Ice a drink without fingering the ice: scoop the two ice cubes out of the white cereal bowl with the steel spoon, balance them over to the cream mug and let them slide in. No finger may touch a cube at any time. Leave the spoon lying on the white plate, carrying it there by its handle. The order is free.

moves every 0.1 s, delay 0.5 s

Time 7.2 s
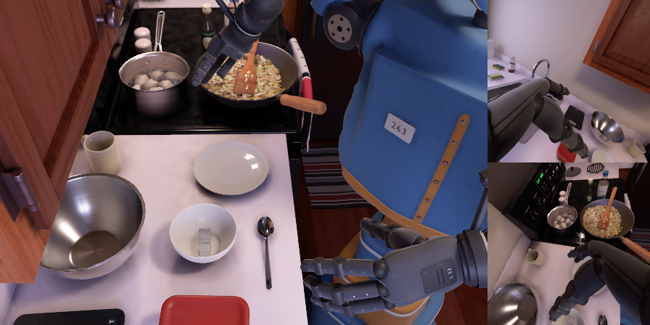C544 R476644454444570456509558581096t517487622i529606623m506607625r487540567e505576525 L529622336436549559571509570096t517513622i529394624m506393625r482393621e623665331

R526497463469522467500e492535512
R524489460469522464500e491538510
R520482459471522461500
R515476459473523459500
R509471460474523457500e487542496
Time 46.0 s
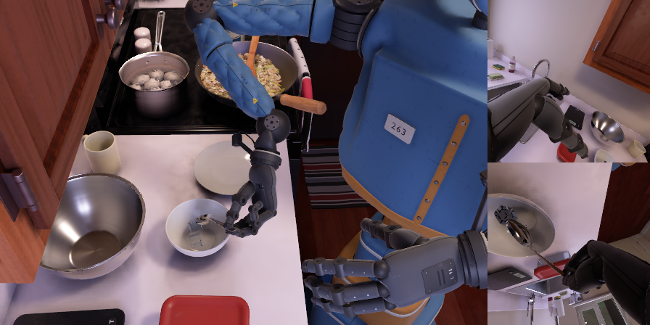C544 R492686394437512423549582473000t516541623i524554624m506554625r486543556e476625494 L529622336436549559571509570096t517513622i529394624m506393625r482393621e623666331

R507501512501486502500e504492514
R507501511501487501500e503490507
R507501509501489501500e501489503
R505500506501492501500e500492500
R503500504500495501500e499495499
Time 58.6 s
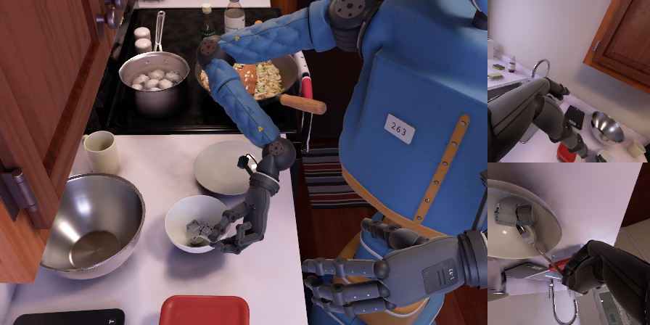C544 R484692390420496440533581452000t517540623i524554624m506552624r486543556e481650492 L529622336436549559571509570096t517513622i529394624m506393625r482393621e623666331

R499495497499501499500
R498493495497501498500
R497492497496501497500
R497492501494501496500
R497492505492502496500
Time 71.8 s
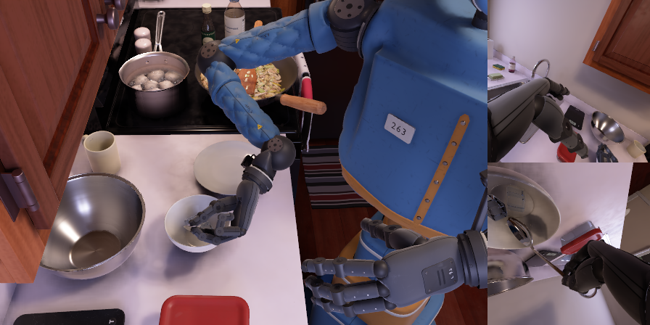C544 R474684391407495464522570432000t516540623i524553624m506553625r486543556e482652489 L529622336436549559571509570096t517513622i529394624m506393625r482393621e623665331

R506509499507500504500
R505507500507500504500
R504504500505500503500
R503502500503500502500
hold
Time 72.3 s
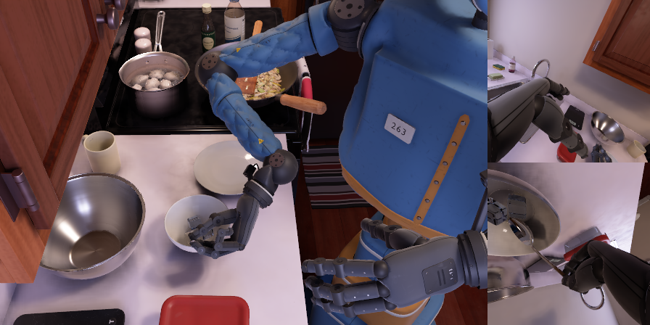C544 R474690387406497467519576438000t516540623i524553624m506553625r486543556e483655482 L529622336436549559571509570096t517513622i529394624m506393625r482393621e623665331

hold
hold
R501500501501500501500
R502501501502501501500
R502502501504501501500
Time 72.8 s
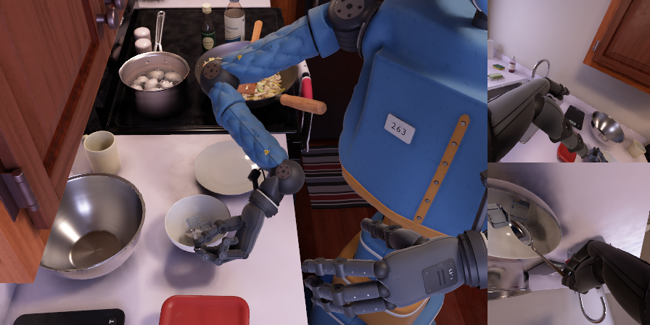C544 R476694387406495467514583447000t517540623i524553624m506553625r486543556e484657478 L529622336436549559571509570096t517513622i529394624m506393625r482393621e623665331

R503503501505501502500t504523490i499483492m500493495
R504503502504501503500
R506502504502500504500
R506500506501499504500e500500499
R507499508500499504500e499500501
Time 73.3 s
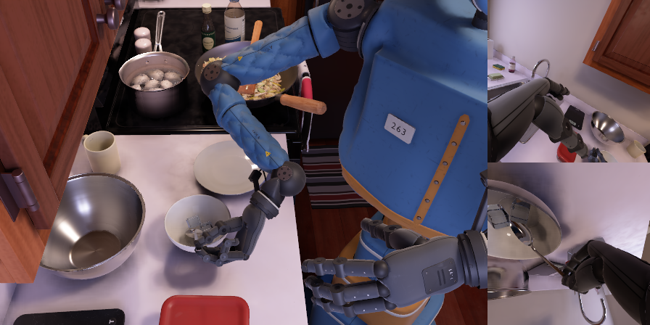C544 R477695387406494467513584448000t517540623i524553624m506553625r486543556e484658477 L529622336436549559571509570096t517513622i529394624m506393625r482393621e623665331

R506499508499498505500e500501504
R506499508498498505500
R507498508498498504500
R507498508499498504500
R507497507499497503500
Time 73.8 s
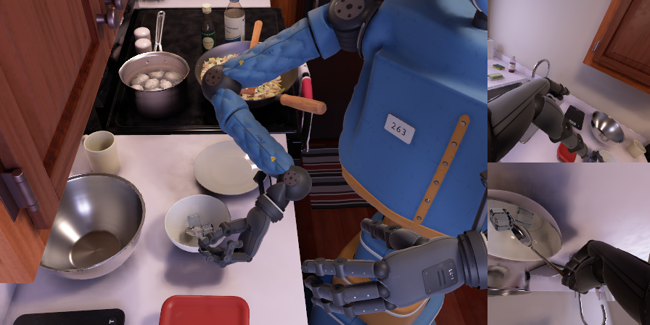C544 R479696388406491467508588453000t517540623i524554624m506553624r486543556e485659475 L529622336436549559571509570096t517513622i529394624m506393625r482393621e623665331

R507496507498497503500
R507496507498498503500
R507496507498498503500
R507496506498498502500
R506497505499498502500
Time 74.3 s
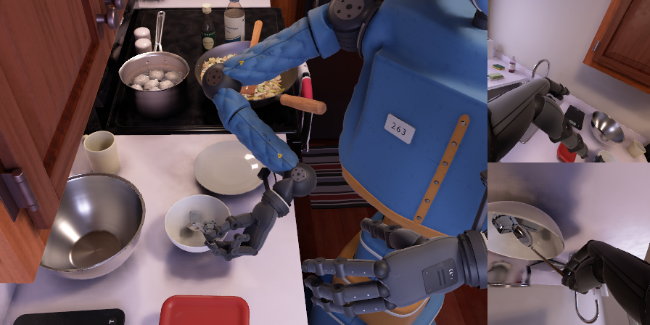C544 R482696392409482464503587451000t517540623i524554624m506553624r486543556e485660478 L529622336436549559571509570096t517513622i529394624m506393625r482393621e623665331

R504497504
R502498503500499501500
hold
hold
hold
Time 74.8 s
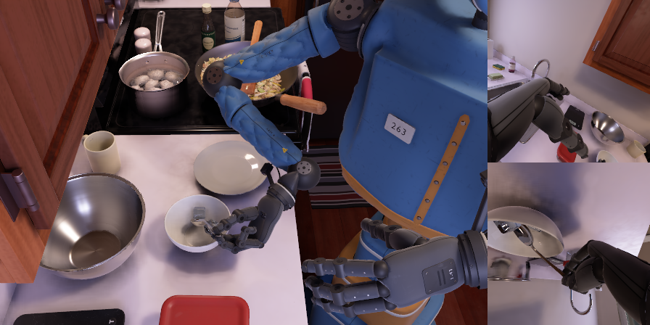C544 R485694395411477460501585448000t517540623i524554624m506553624r486543556e485660481 L529622336436549559571509570096t517513622i529394624m506393625r482393621e623665331

R502499501501499500500
R503499502502498500500
R505500503503497500500
R506501504505496501500
R507501505507495501500
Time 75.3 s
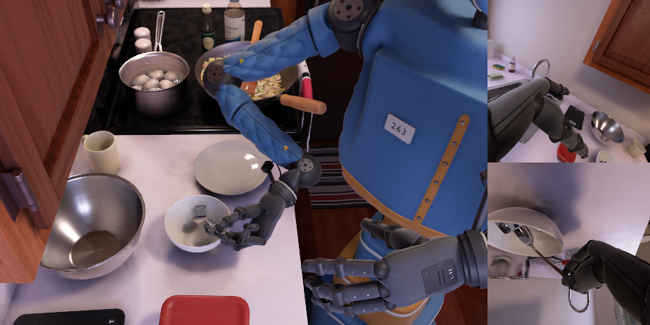C544 R486694396412475459501585447000t517540623i524554624m506553624r486543556e485660483 L529622336436549559571509570096t517513622i529394624m506393625r482393621e623665331

R507502506507495501500
R508503506507494502500
R508502505507494502500
R507502504508495502500
R507504504509495502500
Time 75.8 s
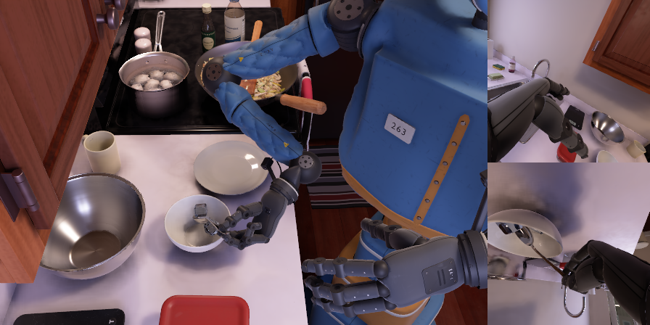C544 R489695397415478451504589454000t517540623i524554624m506553624r486543556e484659484 L529622336436549559571509570096t517513622i529394624m506393625r482393621e623665331

R507505504509495502500
R507505503509495502500
R507504502509495502500m500493497
R507504502510495502500e498495493
R507505502510496503500e497496493
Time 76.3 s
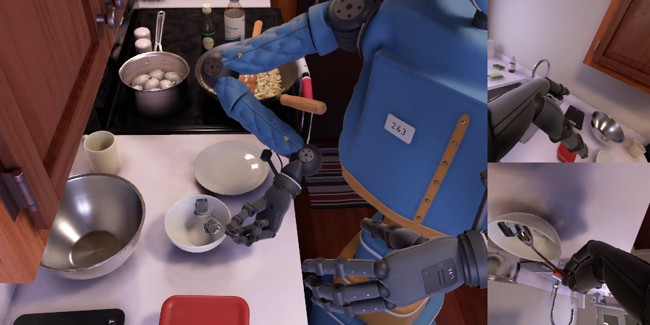C544 R492697399421483441505594466000t517540623i524554624m506553624r486543556e484657486 L529622336436549559571509570096t517513622i529394624m506393625r482393621e623665331

R506505503510496503500e498497493
R506505503509496503500
R506505503509496503500
R505505503508497502500
R505503502507498502500
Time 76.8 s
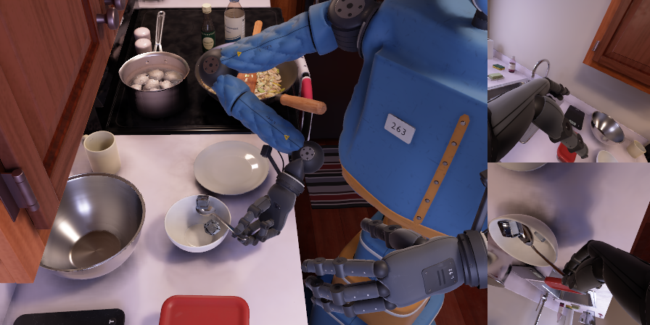C544 R496700400428492431504599484000t517540623i524554624m506553624r486543556e483655485 L529622336436549559571509570096t517513622i529394624m506393625r482393621e623665331

R504502501505498502500
R502501501503499501500
hold
R501499501
hold
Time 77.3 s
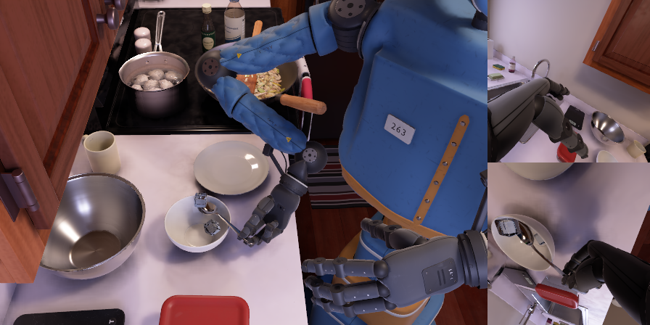C544 R498704401433500426500600501000t517540623i524554624m506553624r486543556e482654482 L529622336436549559571509570096t517513622i529394624m506393625r482393621e623666331

hold
R501499501501499501500
R501500501502499502500
R501500501503500503500
R502501502504500503500
R502502502505499504500
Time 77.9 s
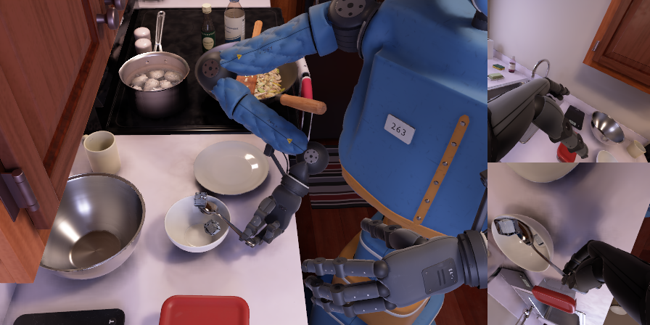C544 R499705401434502425498600505000t517540623i524554624m506553624r486543556e482654481 L529622336436549559571509570096t517513622i529394624m506393625r482393621e623666331

R502502502507499505500
R502502502507499506500
R501500502507499506500
R501498502507498505500
R501496502506498505500
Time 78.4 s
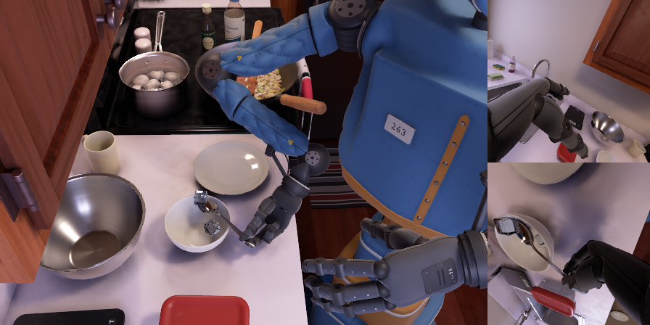C544 R499706402435503424495599509000t517540623i524554624m506553624r486543556e482655480 L529622336436549559571509570096t517513622i529394624m506393625r482393621e623666331

R501492503505498504500
R501489503504498503500
R501485503503498502500
R501483502502498501500
R500481503501498501500
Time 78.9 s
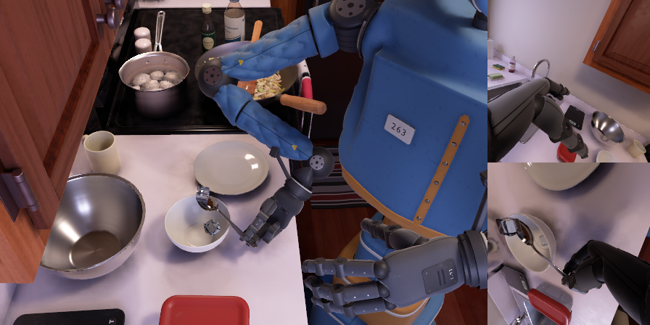C544 R500707402436507423485597521000t517540623i524554624m506553624r486543556e483655476 L529622336436549559571509570096t517513622i529394624m506393625r482393621e623666331

R499481503
R499482503500499500500
R499486502
R499489501499500500500
R501493501
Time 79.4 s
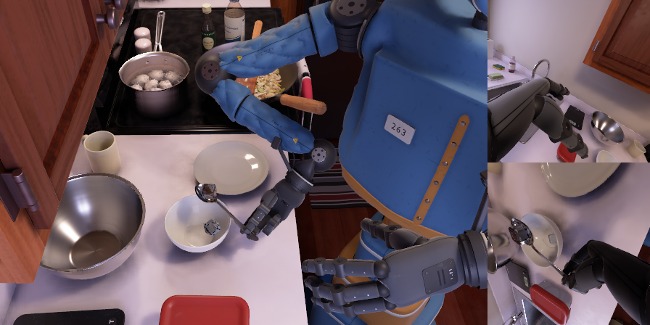C544 R500701403439509421479594527000t517540623i524554624m506553624r486543556e481652476 L529622336436549559571509570096t517513622i529394624m506393625r482393621e623666331

hold
R501498501
hold
hold
R499499502
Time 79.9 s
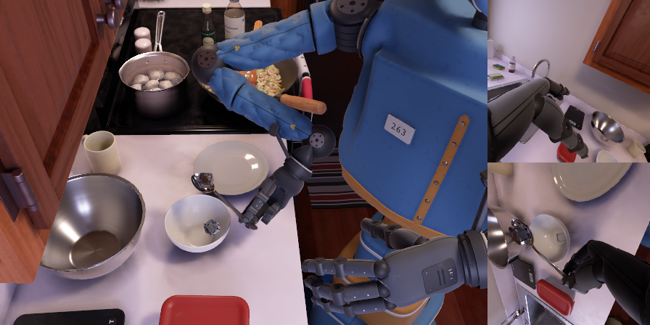C544 R499693404440509420479594527000t517540623i524554624m506553624r486543556e479647478 L529622336436549559571509570096t517513622i529394624m506393625r482393621e623666331

R496498504
R492498507500499500500
R489497510
R485496513e496485524
R481496515499500499500t505522491
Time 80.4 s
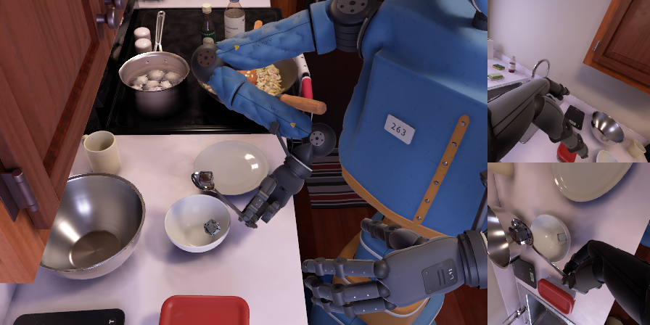C544 R499693405440509420479594526000t517540623i524554624m506553624r486543556e479647478 L529622336436549559571509570096t517513622i529394624m506393625r482393621e623666331

R476496518499499499500
R473496521499499500500
R471495523499499500500
R471496522
R471497521499499500500
